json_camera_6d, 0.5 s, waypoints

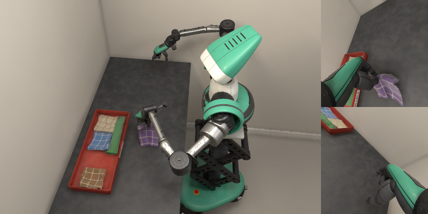R -5 -317 1935, 0 68 73, -100 4 -4, 47, tips 15 4 124, 15 89 125, 6 43 74, -10 40 66, -21 39 59. L -76 103 1631, 9 77 63, 48 52 -71, 0, tips 15 -40 124, 16 -55 125, 7 -45 63, -10 -43 56, -22 -42 51. Base. Camera 2229, 0 -68 -74
{"right": {"position": [-0.005, -0.317, 1.935], "rotation": [0.054, 0.729, -0.682, -0.999, 0.041, -0.036], "gripper": 0.047, "thumb": [0.015, 0.004, 0.124], "index": [0.015, 0.089, 0.125], "middle": [0.006, 0.043, 0.074], "ring": [-0.010, 0.040, 0.066], "little": [-0.021, 0.039, 0.059]}, "left": {"position": [-0.076, 0.103, 1.631], "rotation": [0.873, -0.362, 0.326, 0.479, 0.520, -0.707], "gripper": 0.000, "thumb": [0.015, -0.040, 0.124], "index": [0.016, -0.055, 0.125], "middle": [0.007, -0.045, 0.063], "ring": [-0.010, -0.043, 0.056], "little": [-0.022, -0.042, 0.051]}, "base": [0.000, 0.000, 0.000]}

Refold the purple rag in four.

{"right": {"position": [-0.005, -0.317, 1.934], "rotation": [0.055, 0.729, -0.683, -0.999, 0.041, -0.036], "gripper": 0.047, "thumb": [0.015, 0.005, 0.124], "index": [0.015, 0.089, 0.125], "middle": [0.006, 0.043, 0.074], "ring": [-0.010, 0.040, 0.066], "little": [-0.021, 0.039, 0.059]}, "left": {"position": [-0.064, 0.064, 1.740], "rotation": [0.924, -0.282, 0.257, 0.368, 0.480, -0.796], "gripper": 0.000, "thumb": [0.016, -0.051, 0.119], "index": [0.018, -0.043, 0.120], "middle": [0.007, -0.045, 0.063], "ring": [-0.010, -0.043, 0.056], "little": [-0.022, -0.042, 0.052]}, "base": [0.000, 0.000, 0.000]}
